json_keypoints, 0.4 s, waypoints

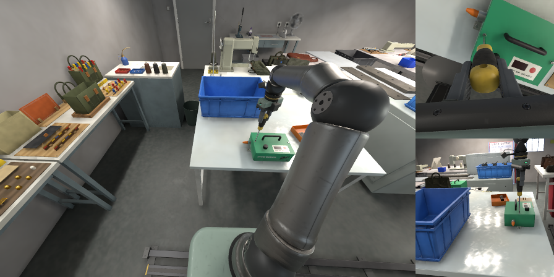R 586 -123 255, 1 0 -100, 44 -90 0, 31. Base. Camera 12 152 703, 69 2 -72, 2 -100 0
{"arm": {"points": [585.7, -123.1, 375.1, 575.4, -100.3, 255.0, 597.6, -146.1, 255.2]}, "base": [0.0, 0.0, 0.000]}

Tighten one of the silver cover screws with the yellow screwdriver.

{"arm": {"points": [586.0, -120.6, 372.1, 596.6, -103.5, 252.0, 576.0, -139.5, 252.2]}, "base": [0.0, -0.1, 0.000]}
